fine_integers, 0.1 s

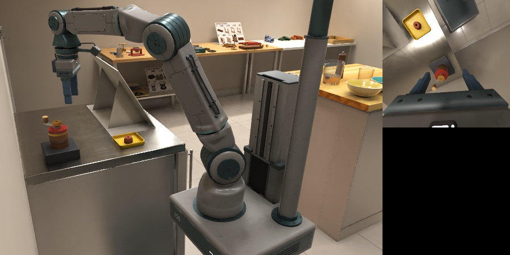R 378 -389 230, 1 0 -100, 45 89 0, 80. Base. Camera 613 666 552, -51 -77 -38, -84 54 3
37791,-38859,23018,7181,30498,-10,7965,0,0,0

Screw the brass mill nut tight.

done
